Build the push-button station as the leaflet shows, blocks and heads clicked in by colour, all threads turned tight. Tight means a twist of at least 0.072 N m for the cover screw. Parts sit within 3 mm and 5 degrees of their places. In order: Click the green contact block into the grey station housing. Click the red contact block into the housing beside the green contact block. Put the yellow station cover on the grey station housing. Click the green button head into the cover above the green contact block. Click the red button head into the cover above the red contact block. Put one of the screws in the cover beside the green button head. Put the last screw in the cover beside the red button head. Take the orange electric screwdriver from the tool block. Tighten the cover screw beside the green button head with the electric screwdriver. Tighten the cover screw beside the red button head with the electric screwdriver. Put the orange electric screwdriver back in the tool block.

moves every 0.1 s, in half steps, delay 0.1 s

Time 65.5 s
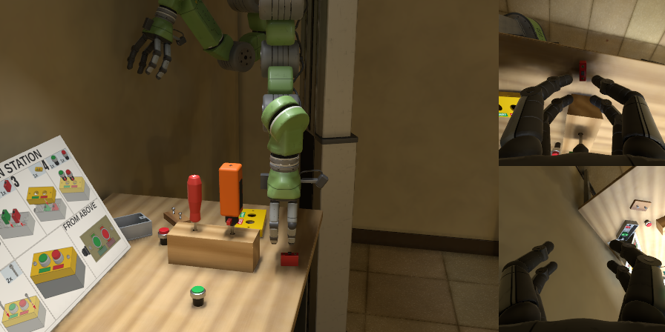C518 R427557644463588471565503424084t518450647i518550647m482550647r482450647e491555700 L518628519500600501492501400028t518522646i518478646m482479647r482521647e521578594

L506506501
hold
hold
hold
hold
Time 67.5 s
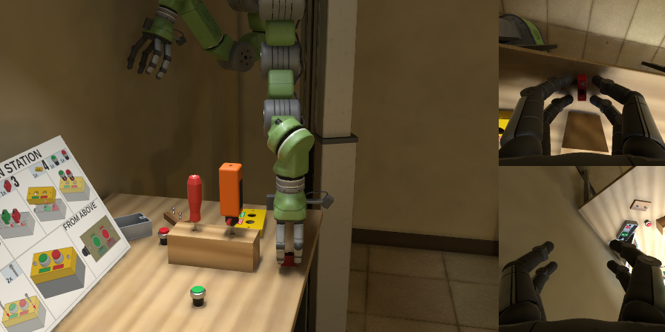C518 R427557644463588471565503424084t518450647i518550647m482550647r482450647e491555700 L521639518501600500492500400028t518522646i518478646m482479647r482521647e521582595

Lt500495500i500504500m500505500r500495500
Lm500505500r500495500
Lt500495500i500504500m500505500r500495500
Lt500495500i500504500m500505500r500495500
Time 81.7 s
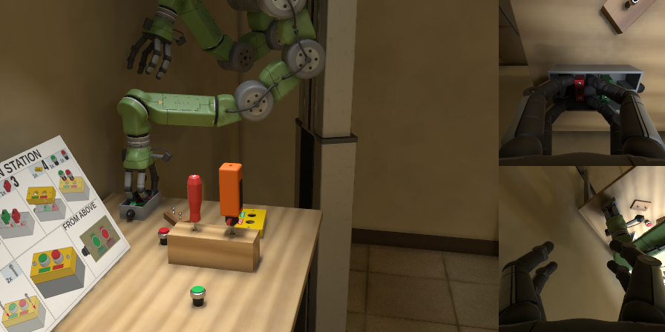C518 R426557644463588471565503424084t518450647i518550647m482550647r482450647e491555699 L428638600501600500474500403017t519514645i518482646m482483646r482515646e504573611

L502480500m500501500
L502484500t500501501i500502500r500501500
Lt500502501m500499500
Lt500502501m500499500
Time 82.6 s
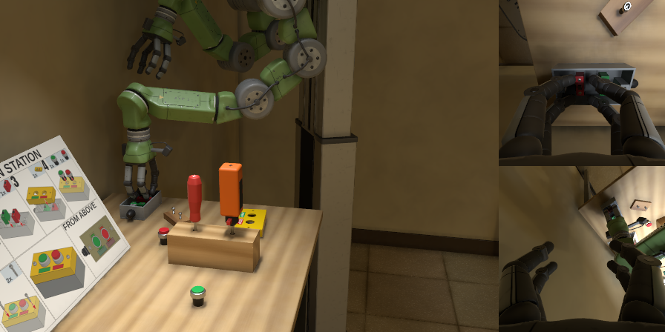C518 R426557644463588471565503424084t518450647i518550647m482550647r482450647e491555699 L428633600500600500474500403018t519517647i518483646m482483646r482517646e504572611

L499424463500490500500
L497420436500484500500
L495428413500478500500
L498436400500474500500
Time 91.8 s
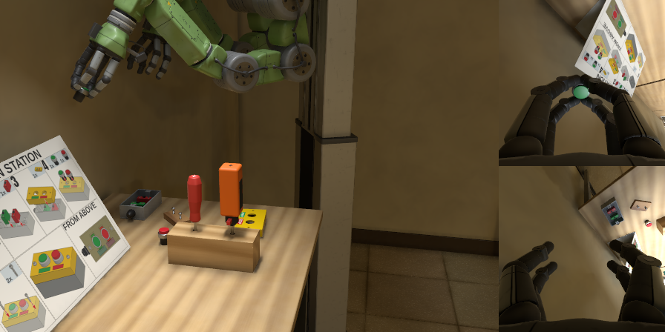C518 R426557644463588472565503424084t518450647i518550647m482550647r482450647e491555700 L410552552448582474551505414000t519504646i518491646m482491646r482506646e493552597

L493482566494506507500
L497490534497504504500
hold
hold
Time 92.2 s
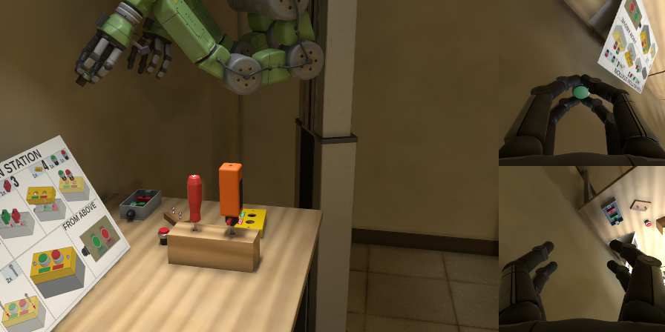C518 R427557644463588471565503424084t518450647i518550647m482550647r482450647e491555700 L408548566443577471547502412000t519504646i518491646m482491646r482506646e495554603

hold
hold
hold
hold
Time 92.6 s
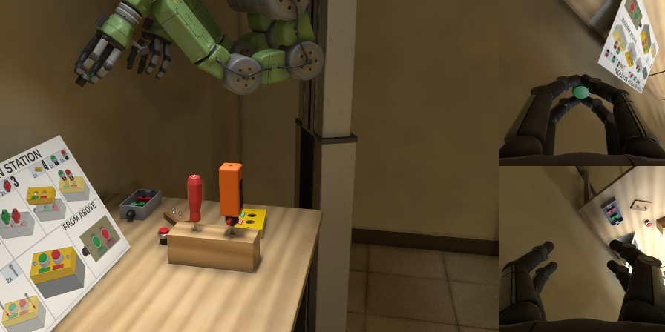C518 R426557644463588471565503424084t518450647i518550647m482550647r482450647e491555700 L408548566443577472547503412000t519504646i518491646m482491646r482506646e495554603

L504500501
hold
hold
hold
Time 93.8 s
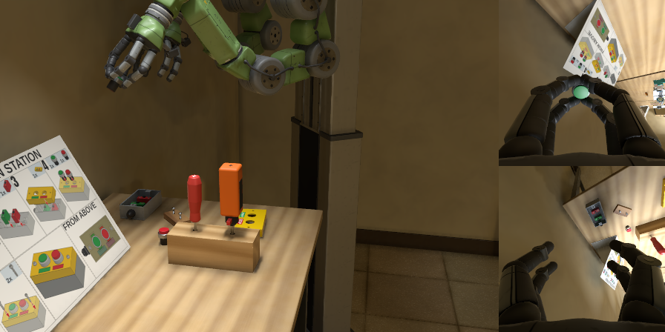C518 R436557629469588465578503438084t518450647i518550647m482550647r482450647e489555697 L433548549449577461563503422000t519504646i518491646m482491646r482506646e509555602

B488490573
B488490571
B489490566
B491491560
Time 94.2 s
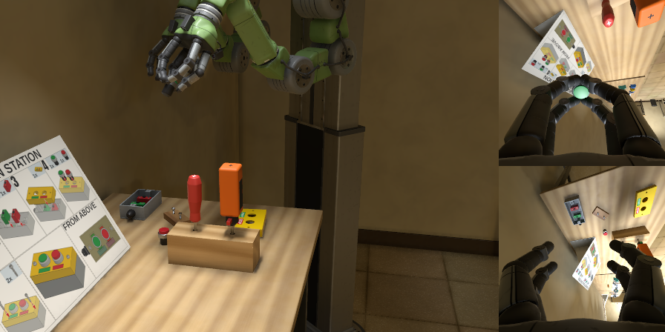C518 R450557615477588459590503457084t518450647i518550647m482550647r482450647e487555692 L464548536458577451578503438000t519504646i518491646m482491646r482506646e527555605

B492493551
B494495539
B496496526
B498498513
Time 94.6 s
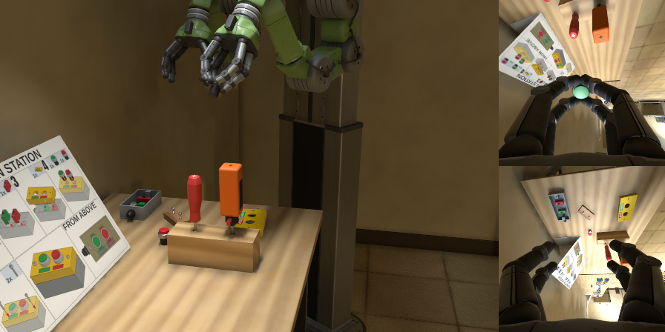C518 R461557607483588456595503470084t518450647i518550647m482550647r482450647e486555689 L486548532466576446586503450000t519504646i518491646m482491646r482506646e540555609

hold
hold
hold
hold
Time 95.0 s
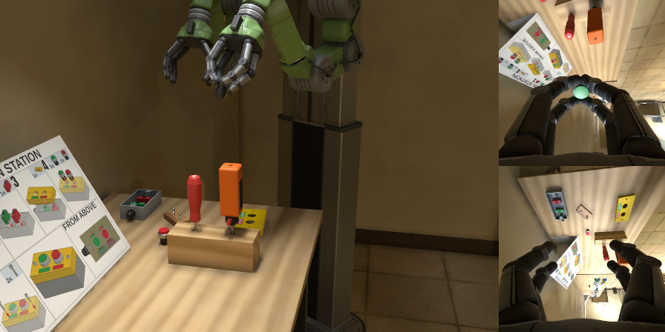C518 R461557607484588456596503471084t518450647i518550647m482550647r482450647e486555688 L488548531466577445587503451000t519504646i518491646m482491646r482506646e541555609

hold
R509502498503484507500e499504494
R517508489505468515500
R522510482506454522500
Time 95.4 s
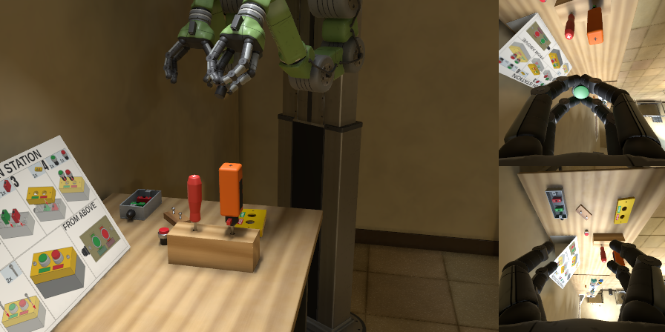C518 R463558606485588456598507479084t518450647i518550647m482550647r482450647e486555688 L488548531466577445587503451000t519504646i518491646m482491646r482506646e541555609

R527512479507444524500
R529516477509440526500
R529518477507440526500
R529520479507440526500
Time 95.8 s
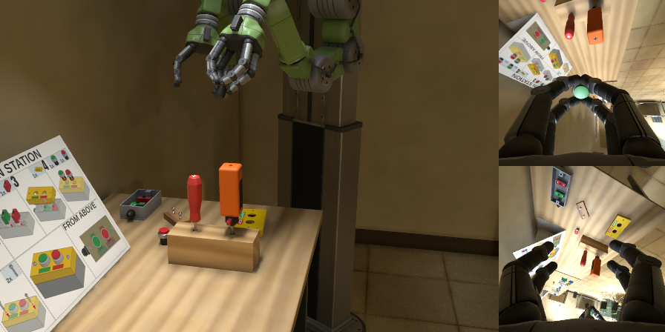C518 R468561600487589456594525522084t518450647i518550647m482550647r482450647e487555687 L488548531466577445587503451000t519504646i518491646m482491646r482506646e541555609

R529524479507440526500
R529526477507438526500
R527528477507440526500
R529532477505440524500
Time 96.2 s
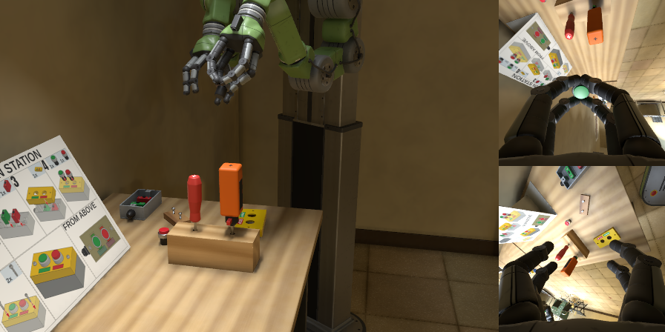C518 R475567595490589456568539563084t518450647i518550647m482550647r482450647e488555685 L488548531466577445587503451000t519504646i518491646m482491646r482506646e541555609

R529534477505438524500
R529538479507438524500
R529540479507440524500
R529542477507440524500
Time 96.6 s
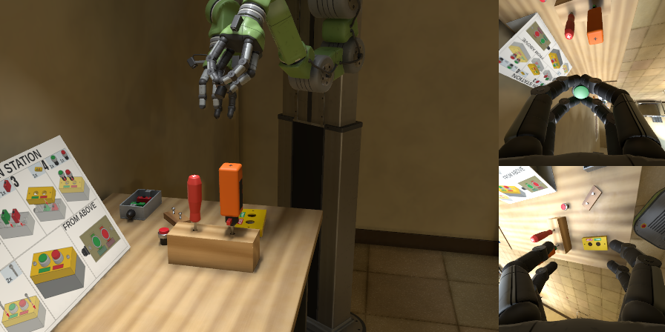C518 R481575589494590457524543587084t518450647i518550647m482550647r482450647e488556684 L488548531466577445587503451000t519504646i518491646m482491646r482506646e541555609

R529546477510438522500
R527548477510438520500
R527550477512438521500
R527550477512438519500
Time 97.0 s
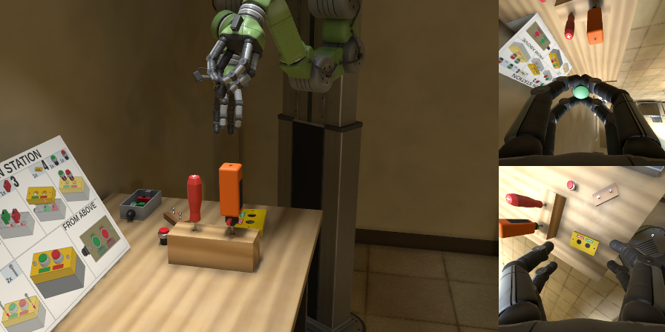C518 R487586584497593463474535590084t518450647i518550647m482550647r482450647e489557679 L488548531466577445587503451000t519504646i518491646m482491646r482506646e541555609

R527554477513440517500
R529556477515440515500
R527558477518438514500
R527562477518438512500
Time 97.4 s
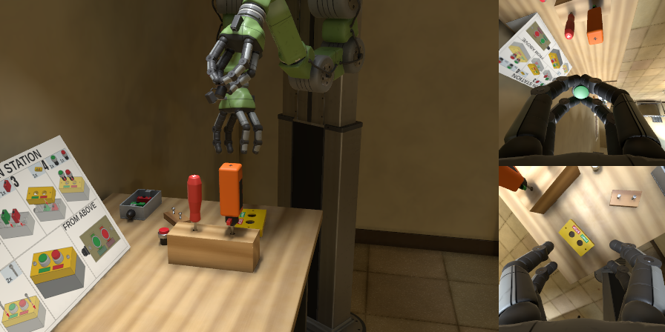C518 R493598578499597474432519571084t518450647i518550647m482550647r482450647e491556671 L488548531466577445587503451000t519504646i518491646m482491646r482506646e541555609

R527564477521438508500
R525566477523438507500
R525566479521442506500
R522570480517452506500
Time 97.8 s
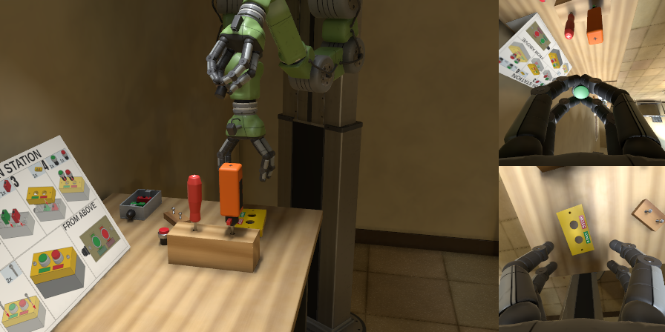C518 R499613573501600492406504533084t518450647i518550647m482550647r482450647e493552657 L488548531466577445587503451000t519504646i518491646m482491646r482506646e541555609

R516570483514464503500
R506556491506480501500
R501540496
R500526500
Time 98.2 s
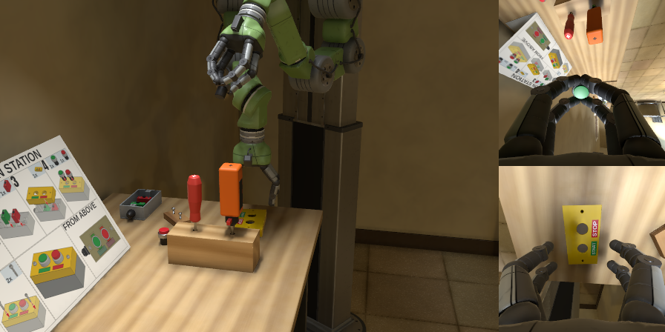C518 R502627569500600501401499511084t518450647i518550647m482550647r482450647e495551645 L488548531466577445587503451000t519504646i518491646m482491646r482506646e541555609

R500514502
R500506502
R500502502
hold
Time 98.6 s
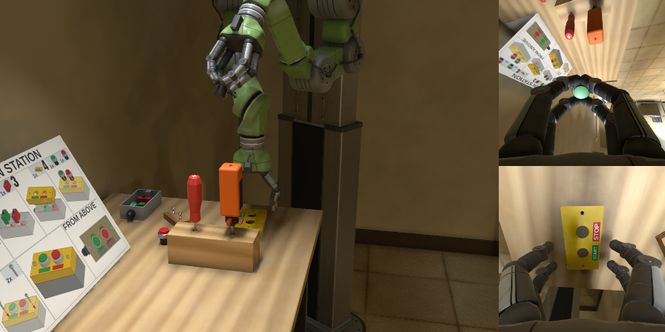C518 R502631569500600501401500511084t518450647i518550647m482550647r482450647e495552644 L488548531466577445587503451000t519504646i518491646m482491646r482506646e541555609

R500500502
hold
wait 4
R499498504
hold
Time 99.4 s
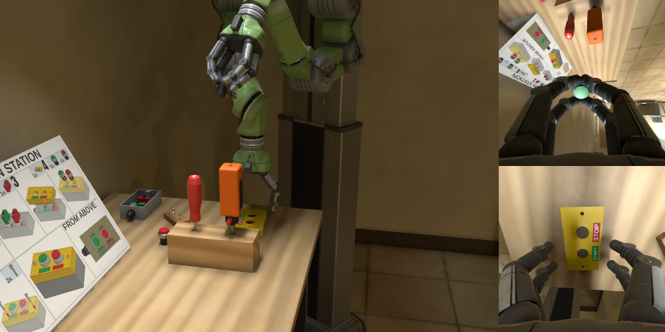C518 R502631569500600500401500511084t518450647i518550647m482550647r482450647e495552644 L488548531466577445587503451000t519504646i518491646m482491646r482506646e541555609

hold
R500498502
hold
R498510498
R496532491
R496542491500502498500
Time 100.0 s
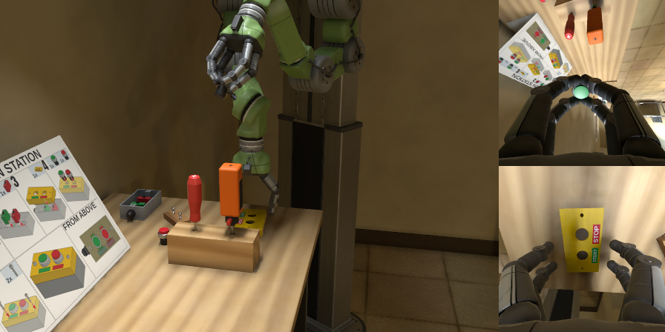C518 R502633568500600500401500511084t518450647i518550647m482550647r482450647e495553644 L488548531466577445587503451000t519504646i518491646m482491646r482506646e541555609

R497540495
R498528500498500500500
hold
R501500504
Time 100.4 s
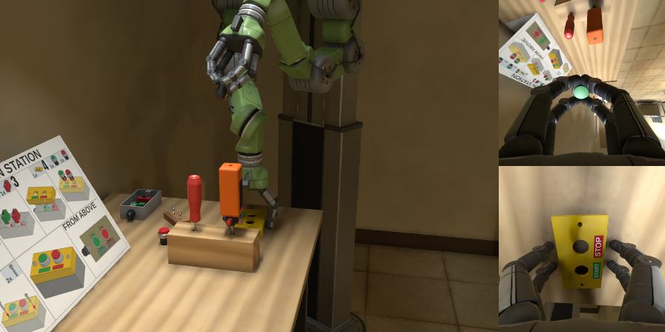C518 R501641567501600501401500512084t518450647i518550647m482550647r482450647e495554640 L488548531466577445587503451000t519504646i518491646m482491646r482506646e541555609

hold
Rt500506500i500496500m500496500r500504500
hold
Ri500496500m500496500r500504500
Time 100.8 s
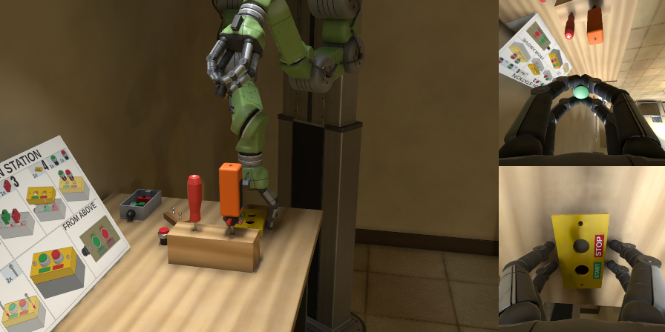C518 R501641567500600500401500512080t518453647i518548647m482548647r482452647e495554640 L488548531466577445587503451000t519504646i518491646m482491646r482506646e541555609

Ri500496500m500496500r500504500
Ri500495500m500495500r500505500
hold
Rt500503500i500495500m500495500r500505500
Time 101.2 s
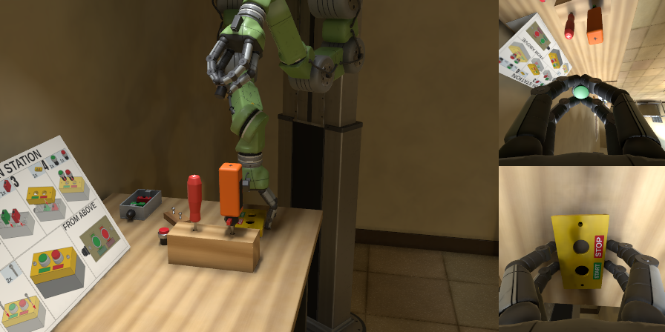C518 R501641567500600500401500512072t518456647i518544647m482544647r482456647e495554640 L488548531466577445587503451000t519504646i518491646m482491646r482506646e541555609

Rt500504500i500495500m500495500r500505500
Rt500504500i500495500m500495500r500505500
Rt500505500i500500499m500500499r500500499
Rt500508498i500488498m500488498r500512498
Rt500517497i500474495m500474495r500526495
Rt500524494i500463490m500463490r500536490
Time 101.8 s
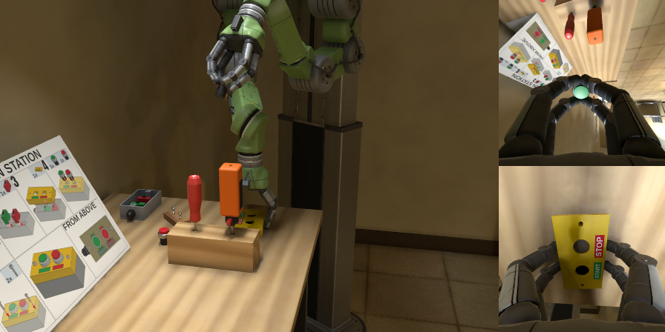C518 R501641567500600500401500512065t518460647i518541646m482541646r482460646e495554640 L488548531466577445587503451000t519504646i518491646m482491646r482506646e541555609

Rr500535491
Ri500466491m500466491
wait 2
R501476504e500504508
R499452504498502502500e499510516
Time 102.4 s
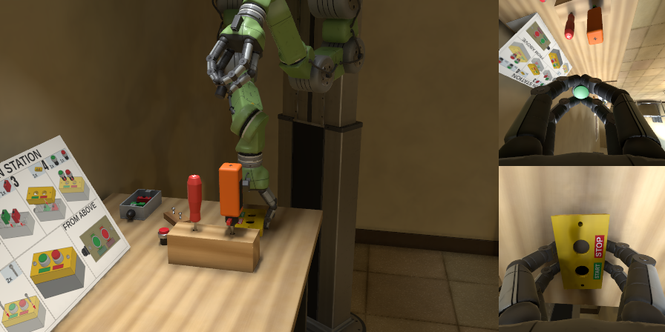C518 R501640567500600500401500512062t518461646i518539646m482539646r482461646e495554640 L488548531466577445587503451000t519504646i518491646m482491646r482506646e541555609

R491430506496512499500
R480418508495524497500
R465428511489540496500
R452448515485556495500
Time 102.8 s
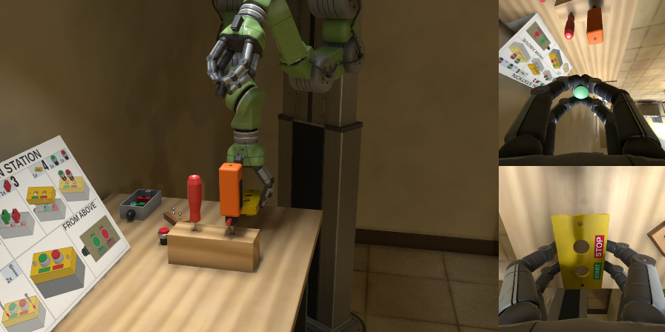C518 R498625567501600495403502525062t518461646i518539646m482539646r482461646e493555646 L488548531466577445587503451000t519504646i518491646m482491646r482506646e541555609

R448458516485562495500
R448460516485564495500
R448464516485564493500
R448468514488562491500
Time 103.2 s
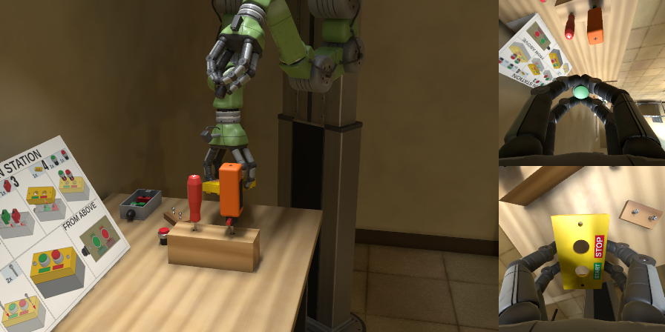C518 R487616570501598482425512566062t518461646i518539646m482539646r482461646e489560657 L488548531466577445587503451000t519504646i518491646m482491646r482506646e541555609

R448470514489562492500
R448474514492564490500
R446478515494564489500
R446478515494564489500
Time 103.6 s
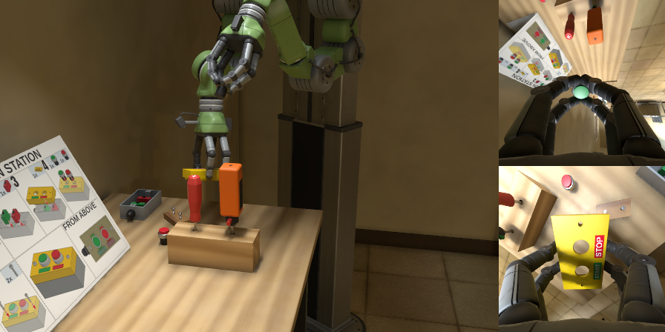C518 R475610573498597475466523591062t518461646i518539646m482539646r482461646e485563663 L488548531466577445587503451000t519504646i518491646m482491646r482506646e541555609

R446480515494564489500
R448482514497562487500
R448486514499562487500
R446488513499564487500
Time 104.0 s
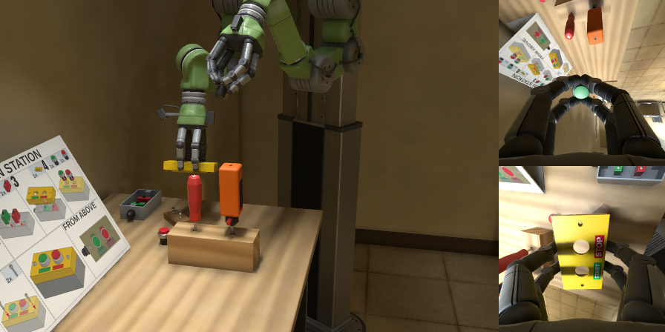C518 R463606575495596473515527595062t518461646i518539646m482539646r482461646e482564666 L488548531466577445587503451000t519504646i518491646m482491646r482506646e541555609

R448490514499564487500
R449490512500564488500
R447494511503564486500
R448496514503562486500
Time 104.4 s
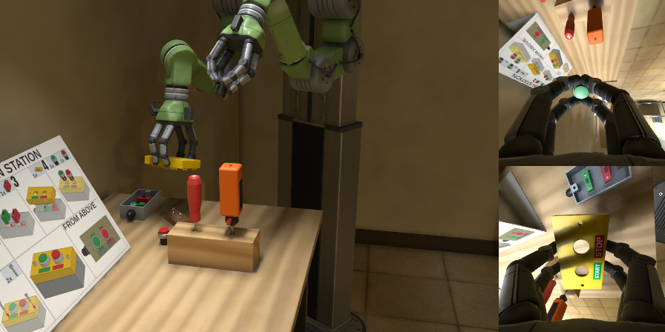C518 R451604578492597476560524576062t518461646i518539646m482539646r482461646e478564664 L488548531466577445587503451000t519504646i518491646m482491646r482506646e541555609

R446500513504562489500
R449504512506562489500
R449504512509564488500
R449508512511564488500
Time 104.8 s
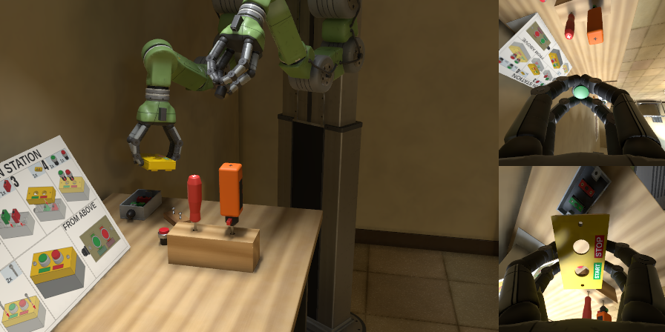C518 R439605580492598484591514539062t518461646i518539646m482539646r482461646e473562661 L488548531466577445587503451000t519504646i518491646m482491646r482506646e541555609

R449512512513562488500
R450512512513560488500
R461508510510548492500
R472506508507534495500
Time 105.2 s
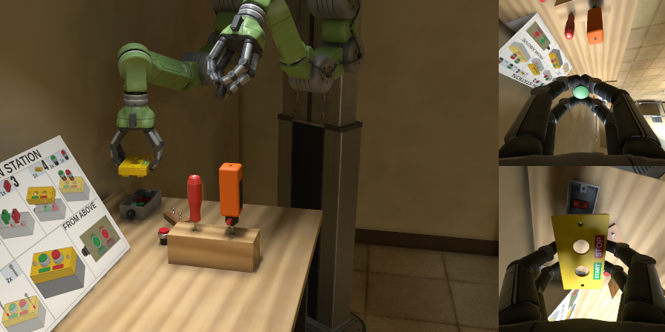C518 R428608583497600496600503495062t518461646i518539646m482539646r482461646e465558654 L488548531466577445587503451000t519504646i518491646m482491646r482506646e541555609

R482504507505524497500
R489500506503516496500
hold
R499498504500502500500
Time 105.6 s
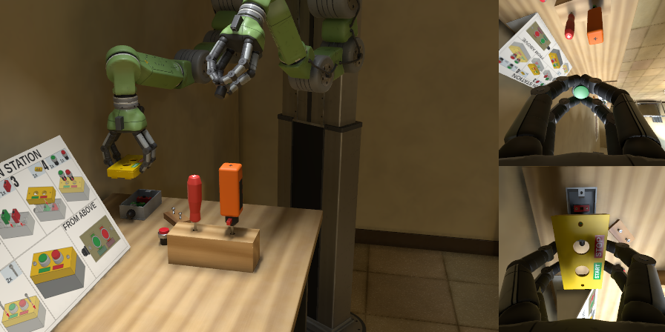C518 R424609584500600500598500478062t518461646i518539646m482539646r482461646e461556651 L488548531466577445587503451000t519504646i518491646m482491646r482506646e541555609

R500500502
hold
hold
hold
R503510513
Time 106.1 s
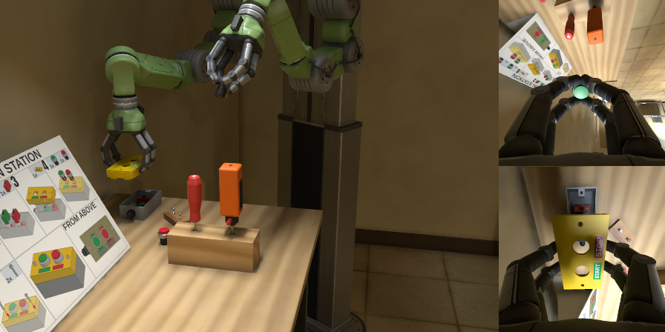C518 R424609584500600500598500478062t518461646i518539646m482539646r482461646e461556651 L488548531466577445587503451000t519504646i518491646m482491646r482506646e541555609

R507524524
R509538535
R508544540e512526533
R510548541
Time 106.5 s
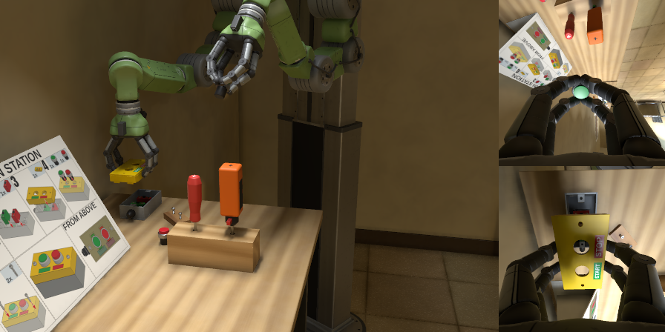C518 R425614588500600500598500478062t518461646i518539646m482539646r482461646e463560655 L488548531466577445587503451000t519504646i518491646m482491646r482506646e541555609

R511548537
R508548528500502500500
R503542515
R501534506
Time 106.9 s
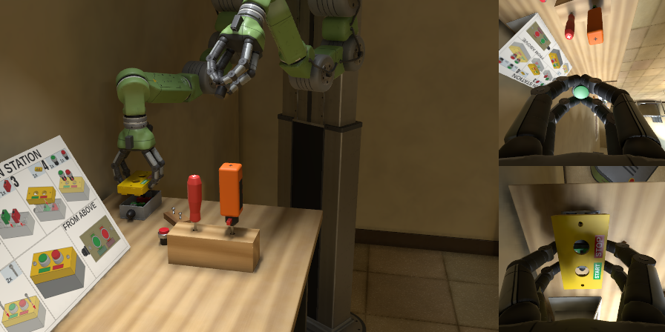C518 R427625595500600500597500477062t518461646i518539646m482539646r482461646e466566662 L488548531466577445587503451000t519504646i518491646m482491646r482506646e542554610

R502524502
R502516500
R502512502
R501510504
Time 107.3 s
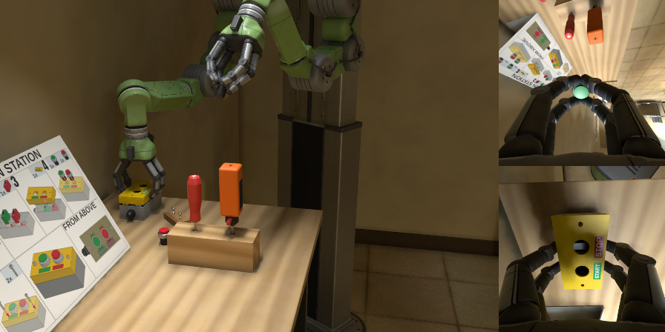C518 R427631595500600500597500477062t518461646i518539646m482539646r482461646e466568663 L488548531466577445587503451000t519504646i518491646m482491646r482506646e542554610

R502506502498500500500
R502502502
hold
hold
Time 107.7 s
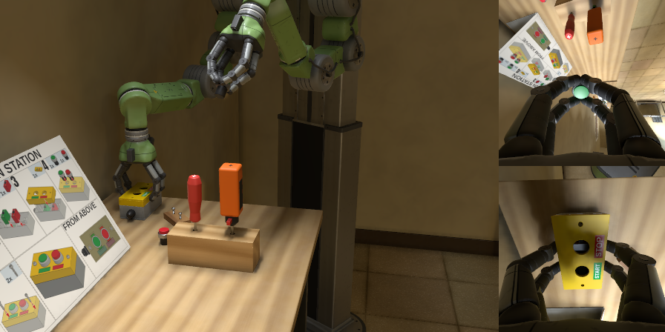C518 R427633595500600499597500477062t518461646i518539646m482539646r482461646e466569663 L488548531466577445587503451000t519504646i518491646m482491646r482506646e542554610

R502504502t500517497i500473494m500473494r500526495
Rt500506499i500491499m500491499r500509499
Rt500499500i500501500m500501500r500499500
Rt500499500r500499500
Rt500499500i500502500m500502500r500499500
Rt500498500i500502500m500502500r500498500
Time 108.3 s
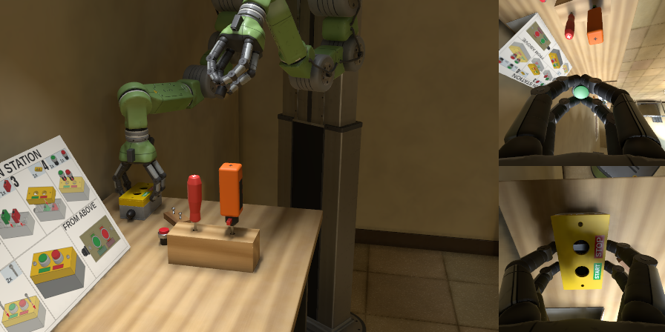C518 R427633595500600499597500477066t518459646i518541646m482541646r482459646e466569663 L488548531466577445587503451000t519504646i518491646m482491646r482506646e542554610

Rt500495500i500506500m500506500r500495500
Rt500493500i500507500m500507500r500493500
Rt500495500
Rr500497500
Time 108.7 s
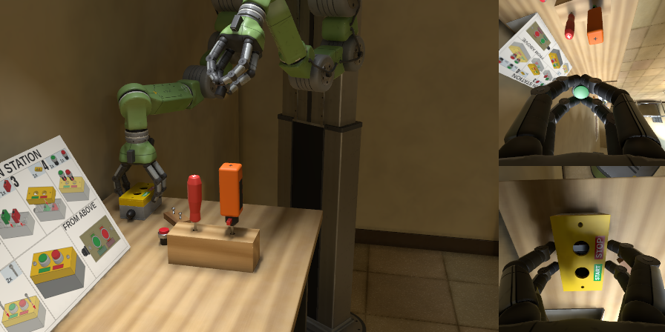C518 R427633595500600499597500477077t518453646i518546646m482546646r482454646e466569663 L488548531466577445587503451000t519504646i518491646m482491646r482506646e542554610

Rm500501500
R500498502
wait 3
R502478502 L479506520505500503500e490502498
R502456502t500503500i500497500m500497500r500503500 L455514538511498504500e480506500
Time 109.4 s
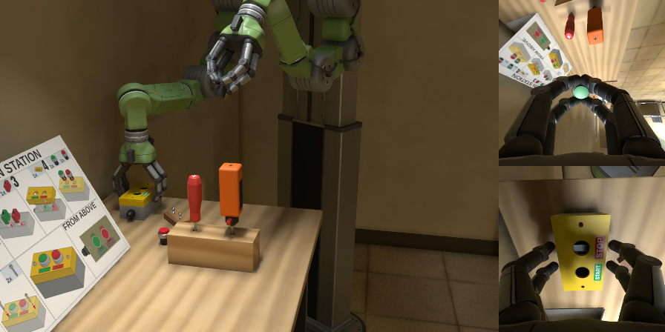C518 R427633596500600500597500477080t518452646i518548646m482548646r482452646e466569663 L487548532466577446587503451000t519504646i518491646m482491646r482506646e542554610

R500428502t500509500i500491500m500491500r500509500 L434520552515496507500
R500406502t500512500i500487500m500487500r500513500 L422528561519496508500
R499390504t500511500i500488500m500488500r500513500 L419540565518498510500
R501380504t500511500i500488500m500488500r500512500 L422546561518498510500
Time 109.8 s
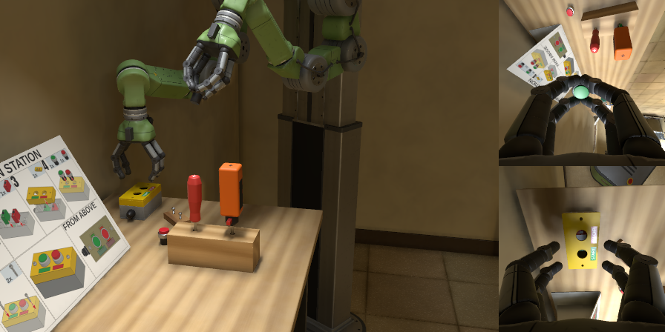C518 R427616596500600499597500477062t518462646i518539646m482539646r482461646e466564663 L472554543464581454588514454000t519504646i518491646m482491646r482506646e537554611

R500376512499500504500t500511500i500488500m500488500r500512500 L427554558519496508500
R498378522494502507500t500511500i500488500m500488500r500512500 L429560557517496508500
R493380533489504512500t500512500i500488500m500488500r500512500 L431564555517496506500
R491384545487504516500t500503500i500499500m500499500r500501500 L431568555518496502500
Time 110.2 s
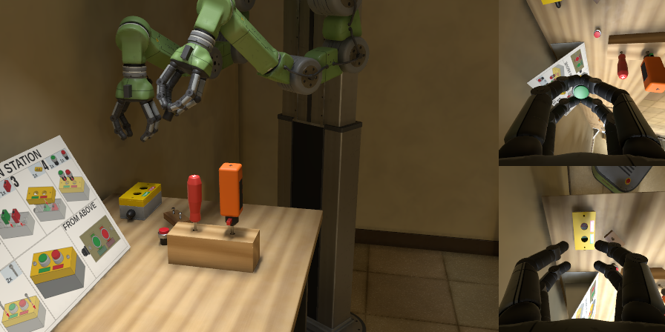C518 R427589599495600495597503476035t518475646i518526646m482526646r482475646e466554663 L455567556460585464588524460000t519504646i518491646m482491646r482506646e534557615

R489386555484504517500t500506498i500490497m500490497r500509497 L434570554519496496500
R488388559484506519500t500502500i500498500m500498500r500502500 L435572550520494490500
R487394565481508523500t500504501i500496501m500496501r500503501 L435576548522494484500
R483400572476510526500t500502501i500498501m500498501r500501501 L438580544523494478500
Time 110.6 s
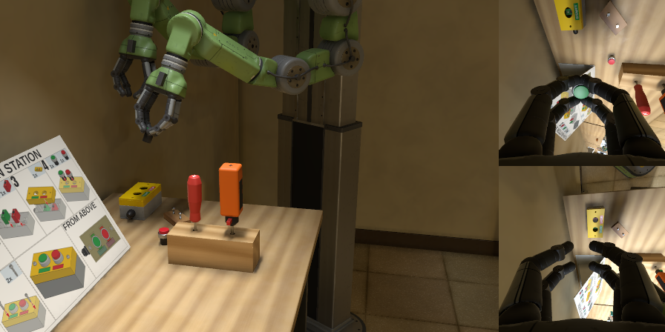C518 R424564610480596482595514471022t518481646i518519645m482519645r482481645e470547673 L440584568467591476591524468000t519504646i518491646m482491646r482506646e526557615

R481412584471510531500t500505498i500491497m500491497r500509497 L441584541526494471500
R479428592467510532500t500515494i500478491m500478491r500522491 L445580540527494467500
R481452582470510526500t500502499i500497499m500497499r500502499 L457564532520494473500
R487472565477508522500t500506499i500493498m500493498r500506498 L468546524514496480500
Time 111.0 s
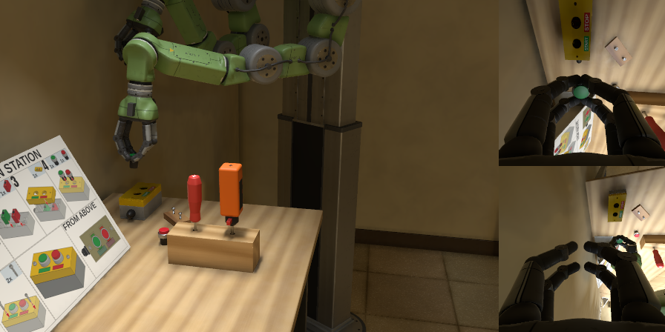C518 R419547627458583463588526459000t518490643i518506642m482507642r482493642e476553686 L428602577490599493597508475000t519504646i518491646m482491646r482506646e508549611

R495486536489506512500t500492504i500512505m500511505r500490505e504534511 L481530512511498488500e468480489
L488518508507498493500
R504498499 L497510504505498495500
Rm500504501 L500500500
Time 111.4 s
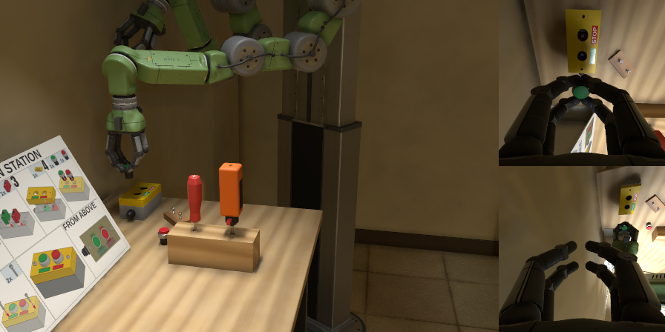C518 R417544633451577459584529454014t518484647i518515646m482515646r482485646e478560690 L424609581500600499598500478000t519504646i518491646m482491646r482506646e497543609

Rt500499500 L502500500
hold
hold
hold
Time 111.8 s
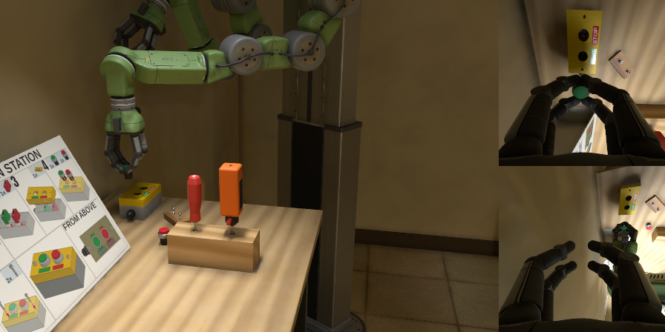C518 R417544633451577459584529454018t518483647i518517646m482517647r482483647e478560690 L424609581500600500598500478000t519504646i518491646m482491646r482506646e496542608

hold
hold
R504500499 L504498499
R506500499 L505498497
